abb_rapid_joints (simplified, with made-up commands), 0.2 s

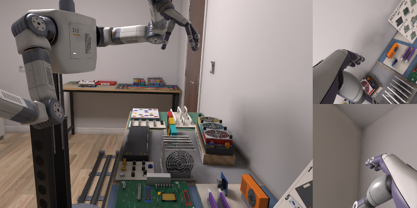R joints 24 10 69 101 23 36 89, 228 -694 1378, 16 -21 96, -69 -73 -4, 96, tips 15 -12 123, 21 106 124, 4 106 125, -13 107 122, -28 104 102. L joints 93 4 -68 76 52 -98 63, 622 -61 1314, 0 0 -100, -100 0 0, 96, tips 15 12 123, 21 -106 124, 4 -106 125, -13 -107 122, -28 -104 102. Torso joints 861. Base. Camera 888 -906 1299, -37 90 -22, 92 39 3
T_ROB_R: MoveAbsJ [23.8,10.1,68.8,100.8,23.0,35.5,89.2], v10, fine, tool0;
T_ROB_R: g_MoveTo 96.0;
T_ROB_R: Set_thumb [15.0,-12.1,123.1];
T_ROB_R: Set_index [21.1,105.7,124.2];
T_ROB_R: Set_middle [4.0,106.4,125.3];
T_ROB_R: Set_ring [-12.5,106.7,121.6];
T_ROB_R: Set_little [-28.1,104.4,102.2];
T_ROB_L: MoveAbsJ [93.2,4.1,-68.0,76.3,52.5,-97.9,62.9], v10, fine, tool0;
T_ROB_L: g_MoveTo 96.0;
T_ROB_L: Set_thumb [15.1,12.0,123.1];
T_ROB_L: Set_index [21.1,-105.7,124.2];
T_ROB_L: Set_middle [4.0,-106.2,125.3];
T_ROB_L: Set_ring [-12.5,-106.9,121.6];
T_ROB_L: Set_little [-28.1,-104.4,102.2];
Set_torso [861.1];
Set_base [0.0,0.0,0.0];

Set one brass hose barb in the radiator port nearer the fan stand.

T_ROB_R: MoveAbsJ [13.4,10.4,63.0,103.9,27.7,28.1,77.9], v300, fine, tool0;
T_ROB_R: Set_thumb [14.9,-12.0,123.1];
T_ROB_R: Set_index [21.1,105.6,124.3];
T_ROB_R: Set_ring [-12.6,106.7,121.6];
T_ROB_L: MoveAbsJ [93.3,4.1,-67.9,76.3,52.5,-97.9,62.9], v10, fine, tool0;
Set_base [0.0,-0.1,0.0];
